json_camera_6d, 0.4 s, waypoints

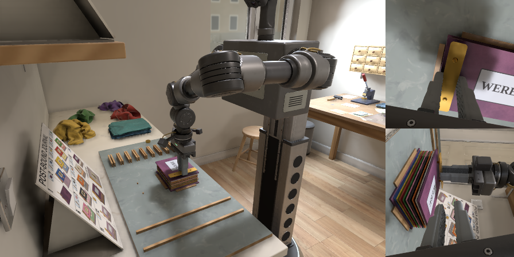R -56 67 1057, -2 43 -90, 26 -87 -42, 14. L -37 152 910, -1 94 35, -47 -32 83, 21. Base. Camera 1371, -1 -93 -36
{"right": {"position": [-0.056, 0.067, 1.057], "rotation": [0.965, 0.243, 0.092, 0.259, -0.869, -0.422], "gripper": 0.014}, "left": {"position": [-0.037, 0.152, 0.910], "rotation": [-0.884, 0.159, -0.440, -0.468, -0.316, 0.825], "gripper": 0.021}, "base": [0.000, 0.000, 0.000]}

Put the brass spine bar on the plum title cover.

{"right": {"position": [-0.055, 0.066, 1.057], "rotation": [0.967, 0.239, 0.086, 0.252, -0.870, -0.423], "gripper": 0.014}, "left": {"position": [-0.036, 0.161, 0.913], "rotation": [-0.884, 0.158, -0.441, -0.468, -0.316, 0.825], "gripper": 0.000}, "base": [0.000, 0.000, -0.001]}
